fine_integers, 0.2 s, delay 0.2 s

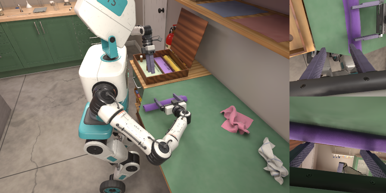R 373 70 45, -29 92 -25, -96 -30 0, 126. L 289 205 170, 12 -40 -91, 25 -87 42, 63. Base. Camera 215 -790 812, 2 75 -66, 100 -4 -1
37315,7045,4500,-16418,12087,12647,12582,28868,20454,17035,26890,3833,840,6349,0,0,0

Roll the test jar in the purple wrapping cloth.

36668,8936,3655,-16451,12171,12627,12585,28930,20436,17025,26890,3832,831,6349,-7,0,-1
